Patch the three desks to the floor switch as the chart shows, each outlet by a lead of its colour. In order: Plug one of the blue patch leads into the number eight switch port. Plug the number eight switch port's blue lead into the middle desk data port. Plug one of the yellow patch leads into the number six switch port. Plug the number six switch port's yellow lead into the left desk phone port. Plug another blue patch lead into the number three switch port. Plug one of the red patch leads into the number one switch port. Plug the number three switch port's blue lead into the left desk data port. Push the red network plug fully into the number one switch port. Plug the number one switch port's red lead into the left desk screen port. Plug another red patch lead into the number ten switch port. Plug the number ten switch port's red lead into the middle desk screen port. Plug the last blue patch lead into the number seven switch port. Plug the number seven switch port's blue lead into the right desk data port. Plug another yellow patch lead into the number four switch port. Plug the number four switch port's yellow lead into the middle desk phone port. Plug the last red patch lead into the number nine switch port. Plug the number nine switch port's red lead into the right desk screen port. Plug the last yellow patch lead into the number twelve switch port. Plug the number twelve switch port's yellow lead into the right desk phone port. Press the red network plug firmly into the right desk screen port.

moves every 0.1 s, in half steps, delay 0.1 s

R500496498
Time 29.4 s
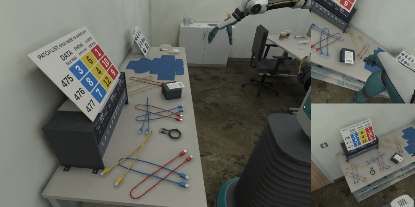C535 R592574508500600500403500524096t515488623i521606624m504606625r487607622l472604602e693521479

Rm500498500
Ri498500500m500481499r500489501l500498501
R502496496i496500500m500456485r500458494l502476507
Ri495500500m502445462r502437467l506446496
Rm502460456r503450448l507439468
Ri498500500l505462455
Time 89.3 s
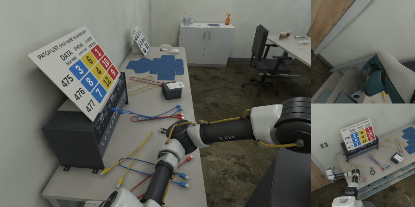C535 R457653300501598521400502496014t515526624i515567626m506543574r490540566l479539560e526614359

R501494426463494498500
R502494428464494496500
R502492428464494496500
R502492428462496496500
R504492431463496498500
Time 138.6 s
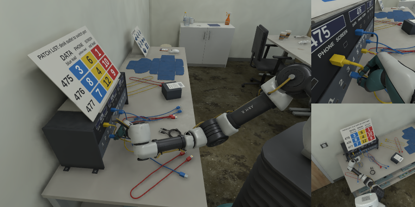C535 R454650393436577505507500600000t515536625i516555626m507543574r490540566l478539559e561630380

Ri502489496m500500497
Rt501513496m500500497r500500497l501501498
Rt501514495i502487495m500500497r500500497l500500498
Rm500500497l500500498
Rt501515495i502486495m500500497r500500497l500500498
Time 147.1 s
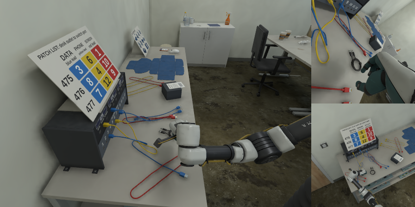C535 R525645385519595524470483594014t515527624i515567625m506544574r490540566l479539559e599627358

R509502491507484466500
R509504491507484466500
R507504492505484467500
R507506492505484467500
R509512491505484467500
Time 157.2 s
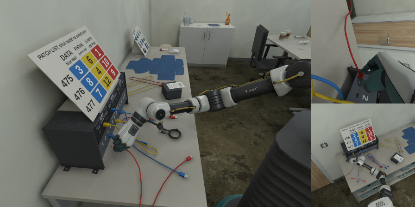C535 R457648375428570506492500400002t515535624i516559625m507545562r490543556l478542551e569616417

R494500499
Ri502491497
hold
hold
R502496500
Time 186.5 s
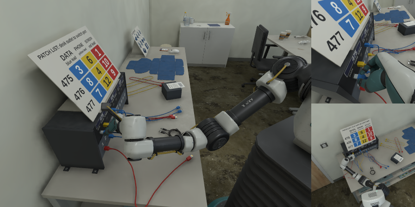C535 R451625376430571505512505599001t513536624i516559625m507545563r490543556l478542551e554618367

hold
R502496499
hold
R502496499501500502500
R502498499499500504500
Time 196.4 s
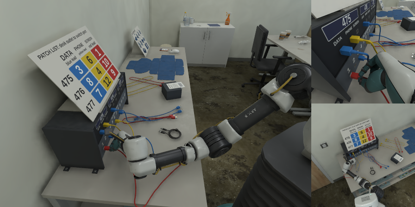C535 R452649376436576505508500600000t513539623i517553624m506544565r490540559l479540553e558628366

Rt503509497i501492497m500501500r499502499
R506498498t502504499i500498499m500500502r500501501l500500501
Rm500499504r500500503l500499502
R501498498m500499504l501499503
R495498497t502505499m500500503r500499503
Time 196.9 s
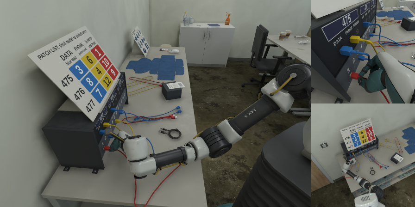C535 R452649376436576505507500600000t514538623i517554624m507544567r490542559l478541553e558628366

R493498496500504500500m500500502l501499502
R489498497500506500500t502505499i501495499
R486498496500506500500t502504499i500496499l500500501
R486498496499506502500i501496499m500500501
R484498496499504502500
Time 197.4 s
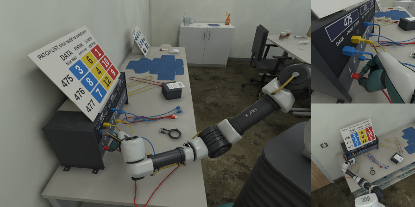C535 R451649376437577508512499599000t513539623i516555624m507544569r490541562l479540556e556625364

R482498495
hold
R484498496
R485498498
R485498500
R485500500
R485502498
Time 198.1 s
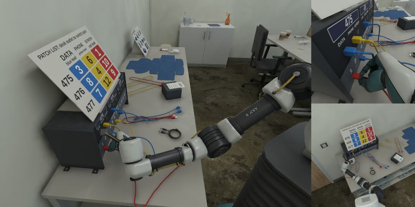C535 R451649376436577509513500599000t513539623i516556625m507544570r490541562l479540556e555624363

hold
R488500495
R495500497501496502500
R499500498500494500500
R500500500500494500500
hold
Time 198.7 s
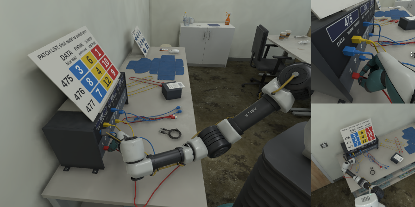C535 R451649376436577507511500599000t514538623i516556625m507544570r490541562l479540556e556625363

hold
R499496498
R502496499t501501499i500497499m500500501r500500501l500500501
R502496501t501495500i499504500m500500502r500500502l500500502
R504494501t501490501i499510501r500499503l500499503
R514488498t501490501i499511501m500500502r500499503
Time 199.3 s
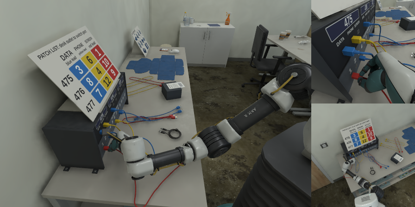C535 R451649376436577507510500599000t514537623i516556624m507544571r490541563l478540557e557626364

R526482497t500493501i499510501m500500502r500500502
R544472494i499506500
R560462493i499504500m500500502r500500501
R574458492504496493500
R579460492510490483500
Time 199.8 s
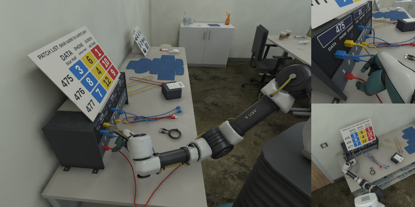C535 R459645375436576507510500599015t515527624i515569625m507544574r490540566l478539559e562631366

R567470496513484473500i500499500
R553482498515482471500
R537490498513484473500i500498500
R527492499513488480500i500498500
R518494499508492485500
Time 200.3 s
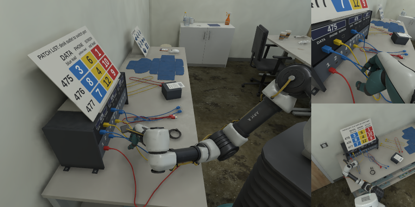C535 R475639374452587508496489599015t515526624i515569625m507544575r490540566l478539559e568635368

R512496499506494490500
Ri500499500
R504496499
hold
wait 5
B500504496
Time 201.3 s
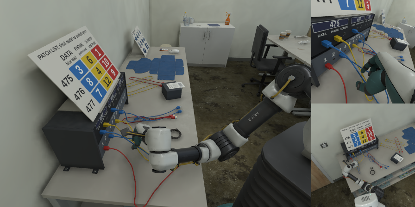C535 R477639374458590510491485598014t515526624i515567626m507544575r490540566l478539559e568635368

B500515485
B501530469
B502543454
B503553445
R506494493 B503557441
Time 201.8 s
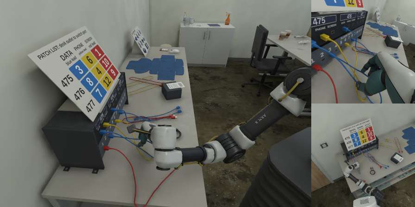C535 R486639378459590513499485599014t515526624i515567626m507544575r490540566l478539559e576636363

B504556441
B503550446
B502540457
B501526472
R499500506 B501511487
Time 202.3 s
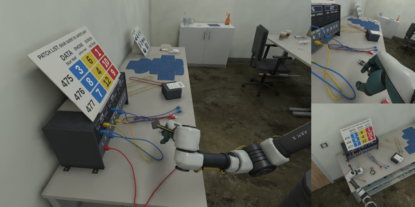C535 R510638381462590522519485597014t515526624i515567626m507544575r490540566l478539559e594635351

hold
hold
hold
hold
hold
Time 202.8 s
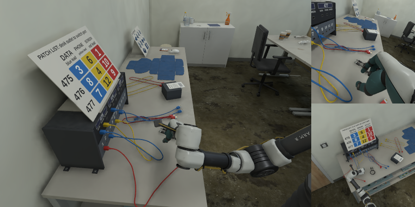C535 R511640384463590522521485597014t515526624i515567626m507544575r490540566l478539559e596635350

hold
hold
hold
R506498498501496494500
R511498495503492486500
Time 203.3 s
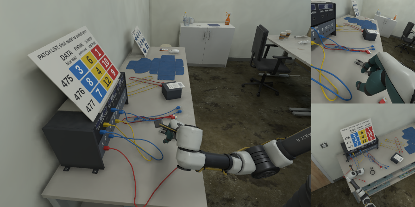C535 R512639383463590522521485597014t515526624i515567626m507544575r490540566l478539559e596635349

R514500493503486476500
R517502493505484471500
R517504493505482468500
R518502495506482470500
R520502494506482470500
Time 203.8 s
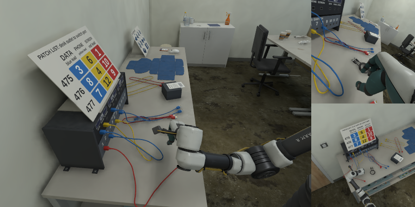C535 R515640382480595522506479598014t515526624i515567626m507544575r490540566l478539559e596635348

R520502494505482468500
R520504494505482468500
R520504494505482468500
R520504494505482468500
R520502494506484470500
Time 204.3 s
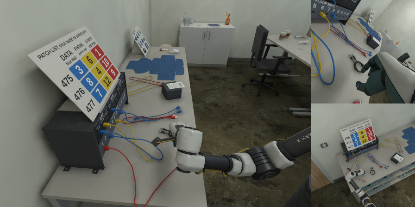C535 R521642381503597525483476596014t515526624i515567626m507544575r490540566l478539559e596636347

R519504492505484468500
R519506492504482469500
R520504494504482469500
R523506495504482469500
R522506493505482468500
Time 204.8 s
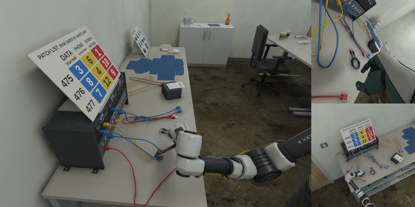C535 R526644380526591531462479590014t515526624i515567626m507544575r490540566l478539559e596636346

R522508493505482468500
R522508493505484468500
R522510493504484469500
R522514493502484467500
R523520495501486468500
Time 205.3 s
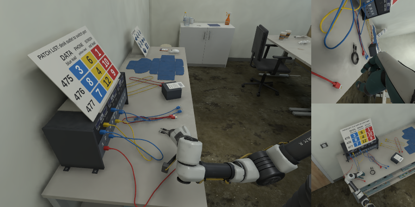C535 R532646379545580540444490582014t515526624i515567626m507544575r490540566l478539559e598637344

R521530496502488474500
R517536496501492483500
R509534496
R502526496
R501514497
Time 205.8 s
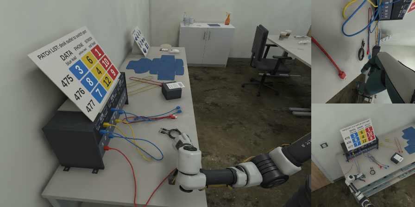C535 R536654378556569545436501577014t515526624i515567626m507544575r490540566l478539559e601639342

hold
hold
hold
R505512497501502502500
R508528495501504502500
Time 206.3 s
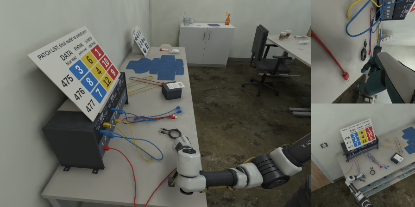C535 R536656378556570545436500577014t515526624i515567626m507544575r490540566l478539559e602639342

R509542492501504502500
R506542494501504502500t500501500i500498500
R504532495t501506499i501494499m500500499r500500499
R503518498t500505500i500495500r499500500
R502508499t500504500i500495500
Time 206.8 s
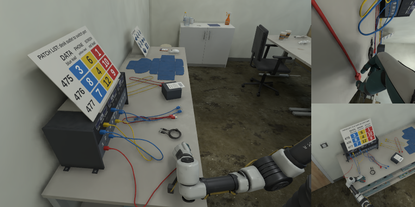C535 R537666377556570544439499579009t515529624i516563625m507544574r490540566l478539559e604640341

R502504499t499503500i500496500m499500500
Rt500504500i501495500
Rt500504500i500495500
Rt501500500i500498500
Rt501506498i501493497m500500499r501500499
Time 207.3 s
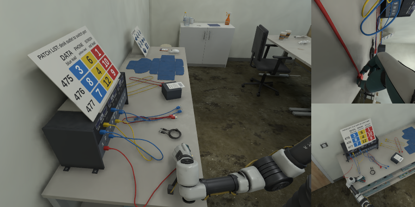C535 R537667377556570544439499579003t515533625i515559626m506544574r490540566l478539559e604640341

Rt501513496i502487495m501500497r501500497l501500497
R503496498t502520492i504480491
R503490498t503523491i504478490m500500497r500500497
R502476499t502520493i503480492m500500497r500500497l501501498
R502458499t502517494i501482493m500500497l501501498
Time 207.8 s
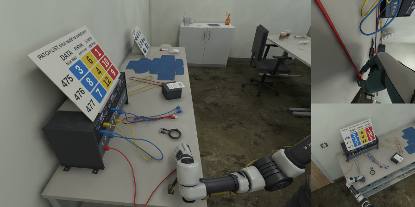C535 R537667377556570544439499579001t515535624i518558625m506544570r490540562l479539556e604641341

R495442503500494500500t502510497i500490496m500500497r500500497l500501498
R484436508500480500500m500500497r500500497l500500498
R473438513500468500500m500500497l500500498
R470448513500462500500t502510497m500500497r499501498l500501498
R469458511499460498500
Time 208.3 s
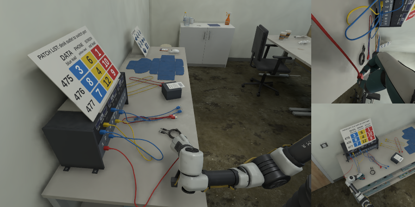C535 R533653379549570552427500569002t515534624i516558625m507544566r491540558l479540553e603640342

R469464511499460498500i502489497m500501498r500501498l500501499
R470468513500462500500
R472470511499462503500t502511497i502488496r500501499l500501499
R472470509498462501500t502510497i502489496m500500499r499502499
R472470509500460500500
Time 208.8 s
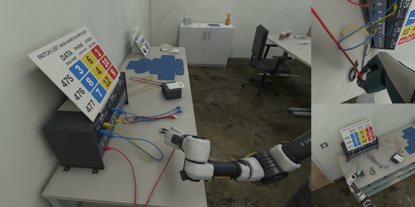C535 R524645383529570565408501540002t515534624i516558625m507545563r490541556l478542551e604640347

R471474507500460500500
R473476506499462503500t501512497i501489496
R474476505499462503500t501511497i501490496
R476476504500462500500
R475476502500460500500
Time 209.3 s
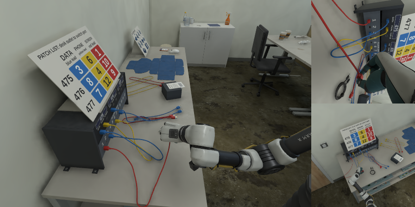C535 R515640385505570571400500506002t515534624i516558625m507545563r490543556l478542551e606640355

R475476502500462500500
R477476501501462502500t502512496i502488496
R478476500499462503500t502510497i502490497
R477478498498462501500t502513496i502487496
R477476498500460500500t501511497i501488496
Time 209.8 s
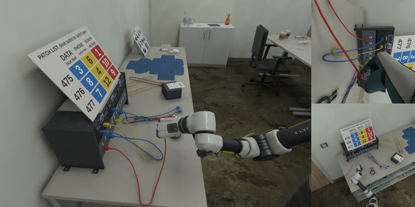C535 R508635385480570569404500472002t516534624i517558625m507545563r490543556l478542551e608637367

R479476497500460500500t502514496i502485495
R481476496500460500500t502516494i503483493
R481476496500462500500t502519493i503481492
R481476496500462500500t502521492i503479491
R482476495498462501500t503523491i504477490
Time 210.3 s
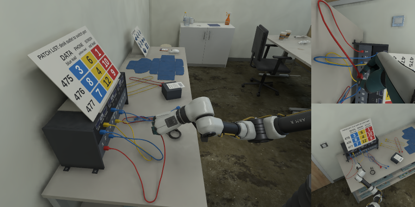C535 R501629385458570558419501441002t515534624i516558625m507545562r490543556l478542551e609630383

R484476494498462501500
R488476493500464500500
R492480496500470500500
R495484496498478501500t502519493i503480492
R498488497498484501500t502517494i503483493
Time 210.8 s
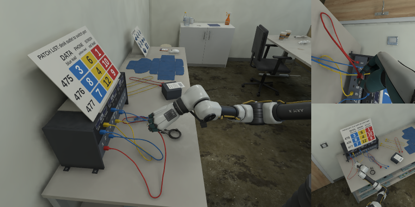C535 R497624383443570543440501420001t515535624i516558625m507545562r490543556l478542551e609618397

Rt501510497i502490496
R501494497500496500500
hold
hold
hold
B500498501
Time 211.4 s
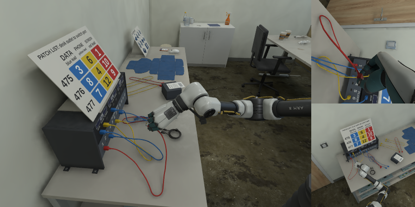C535 R496623383440570539445500416002t515534624i516558625m507545562r490543556l478542551e610615400

B501490505
B502480511
B503469517
B504461521
B504456523
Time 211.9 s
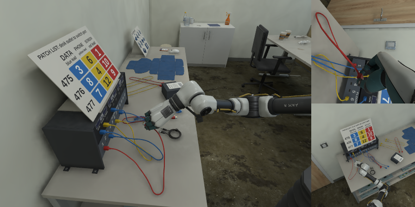C535 R492623385439570538448500415002t515534624i516558625m507545562r490543556l478542551e604615407

B504454524
B504455524
R504494491500500500500 B504458522
R503494492 B504464519
B503472515
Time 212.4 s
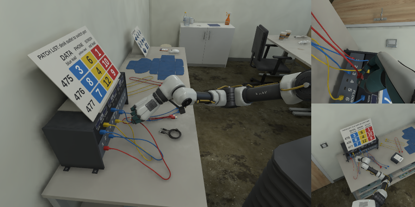C535 R476624394436570532455500411002t515534624i516558625m507545562r490543556l478542551e587615424

B502483510
hold
hold
hold
hold
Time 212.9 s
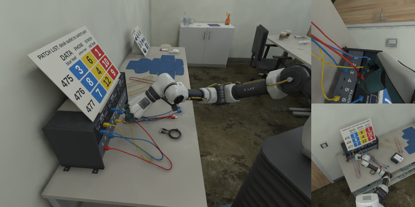C535 R471623395435570530458500409002t515534624i516558625m507545562r490543556l478542551e580615429

hold
hold
hold
hold
hold
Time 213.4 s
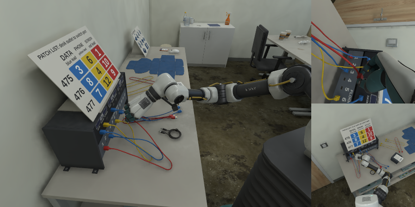C535 R470624396435570530458500409002t515534624i516558625m507545562r490543556l478542551e580615430

hold
hold
R498494501500492500500
R494490501500482500500
R488486503500470500500
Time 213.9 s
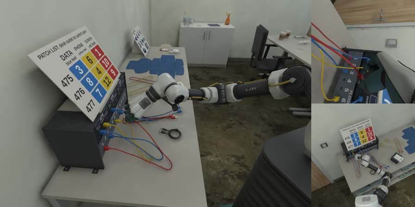C535 R470623395435570529460500409002t515534624i516558625m507545562r490543556l478542551e580614430

R485484507500464500500
R480488509500464500500t502511496i502488496
R473496513500468500500t502510497i501489497
R461506511498476501500
R455514508499486503500t501510497
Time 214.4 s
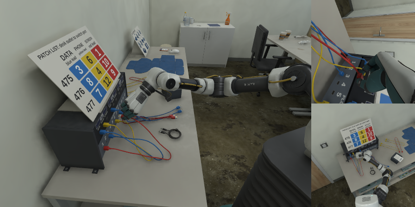C535 R465622397429570510486500401002t516534624i516558625m507545562r490543556l478542551e575607432

R459516501
R472512497502500499500
R488504497
hold
hold
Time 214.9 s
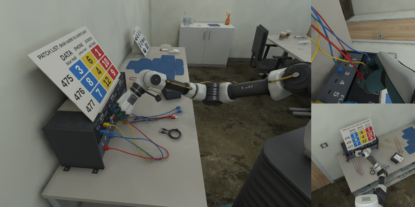C535 R456625398429570505493500400002t516534624i516558626m507545562r490543556l478542551e567610422

hold
hold
R490494502500498496500
R480492505500494491500
R480492500499492489500
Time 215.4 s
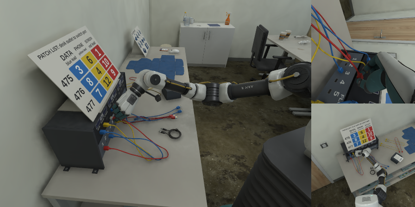C535 R456625399429571505493500400002t516534624i516558626m507545562r490543556l478542551e566609421

R489496496499492489500
R493498494499494494500
R497496497
R497496497
R497496499
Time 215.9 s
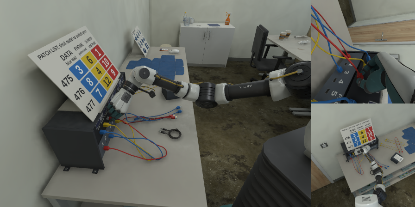C535 R452625398434575501498500400002t516534624i516558626m507545562r490543556l478542551e558606414

R496496500t499511496i502488495
Rt499513495i503485494
Rt499516494i503483493
Rt500518494i503481493
Rt500521492i503479491
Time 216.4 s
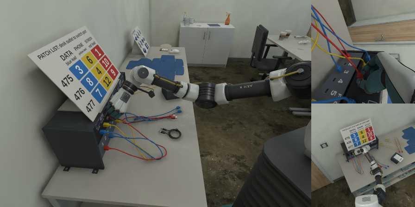C535 R451625398434575501498500400002t516534624i516558625m507545562r490543556l478542551e557605412

Rt501523492i505477490
Rt500523491i501477489
hold
Rt503526489i505475487
R494496501t504533484i505468482
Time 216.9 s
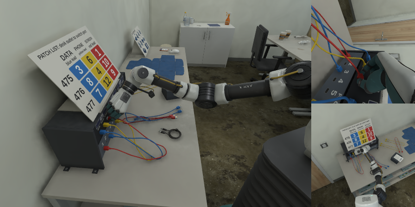C535 R451625398434575501498500400001t515535624i517557625m507545562r490543556l478542551e557605412

R487496501500496500500t505534484i506468482
R481496502
R477498502501496502500i506467482
R475500503
R476500505501498502500
